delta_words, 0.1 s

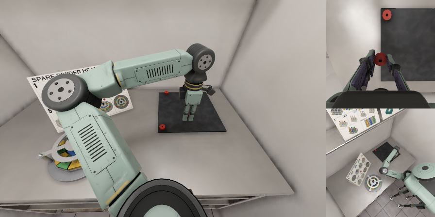R 110 358 346, 1 100 1, -1 -1 100, 29. Base. Camera 508, 0 68 73, 100 0 0

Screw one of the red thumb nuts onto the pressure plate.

R left 52 up 6 near 13 tipnear 1 ccw 18 close 10 B500500500
